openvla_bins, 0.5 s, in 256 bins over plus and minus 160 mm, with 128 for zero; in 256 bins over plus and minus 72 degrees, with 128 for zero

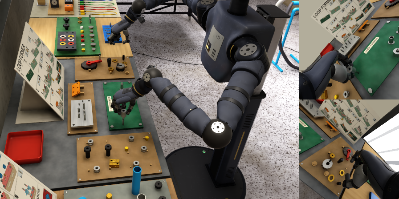R -162 -288 1649, -8 79 60, -93 16 -34, 25, tips 16 19 107, 16 75 108, 6 44 74, -10 40 67, -21 39 59. L -107 47 1276, -9 78 62, 98 16 -6, 16, tips 15 -30 125, 24 -60 126, 6 -61 126, -10 -42 56, -22 -42 51. Base. Camera 890, 8 -79 -60

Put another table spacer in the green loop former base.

128 128 128 128 128 128 67 128 128 128 128 128 128 128 128 128 128 128 128 128 128 128 127 133 131 128 128 128 3 128 128 128 128 128 128 128 128 128 128 128 128 128 128 128 128 128 128
